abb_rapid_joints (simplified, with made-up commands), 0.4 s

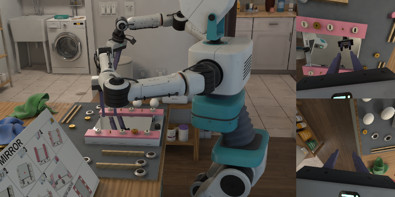R joints 117 13 -124 54 -64 71 38, 673 -153 174, 32 -2 -95, 7 100 0, 56. L joints 88 49 -76 104 92 -100 -1, 456 225 95, 2 -3 -100, 83 56 -1, 38. Torso joints 292. Base. Camera -273 1343 651, 41 -84 -35, -90 -43 -2
T_ROB_R: MoveAbsJ [117.5,12.5,-124.1,54.0,-64.0,70.8,38.0], v10, fine, tool0;
T_ROB_R: g_MoveTo 56.1;
T_ROB_L: MoveAbsJ [87.6,49.1,-76.4,104.2,91.8,-99.8,-0.9], v10, fine, tool0;
T_ROB_L: g_MoveTo 38.4;
Set_torso [291.6];
Set_base [0.0,0.0,0.0];

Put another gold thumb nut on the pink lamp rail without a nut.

T_ROB_R: MoveAbsJ [117.4,12.5,-124.1,53.9,-63.9,70.8,37.9], v10, fine, tool0;
T_ROB_L: MoveAbsJ [88.8,32.0,-78.2,77.3,86.5,-100.0,-11.1], v300, fine, tool0;
